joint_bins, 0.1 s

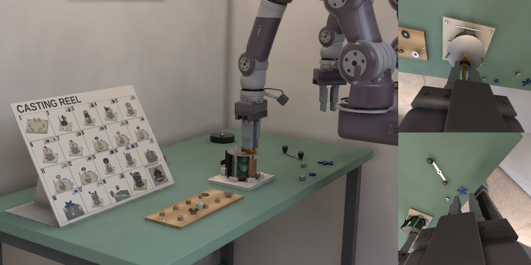R joints 11 9 25 125 1 22 33, 325 -241 1022, -1 1 -100, -71 -71 0, 23. L joints -10 21 34 104 -1 21 10, 394 131 961, 0 1 -100, 0 -100 -1, 23. Torso joints 792. Base. Camera -419 1584 1348, 55 -81 -21, -83 -56 1

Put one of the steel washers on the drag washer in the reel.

128 128 128 128 128 128 128 62 128 128 128 128 128 128 128 52 128 128 128 128
